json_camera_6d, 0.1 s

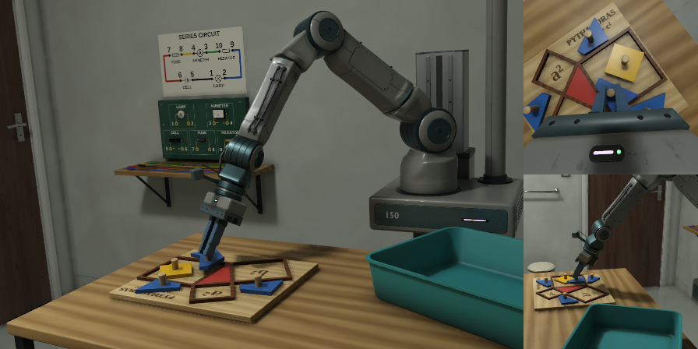R -119 163 1271, -36 93 -10, -52 -12 84, 14. Base. Camera 443, -6 -98 -18
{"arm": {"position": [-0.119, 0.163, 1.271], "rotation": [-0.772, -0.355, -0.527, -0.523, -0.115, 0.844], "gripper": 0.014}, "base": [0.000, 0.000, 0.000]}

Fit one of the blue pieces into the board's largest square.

{"arm": {"position": [-0.117, 0.168, 1.271], "rotation": [-0.773, -0.354, -0.527, -0.523, -0.115, 0.844], "gripper": 0.000}, "base": [0.000, 0.000, 0.000]}
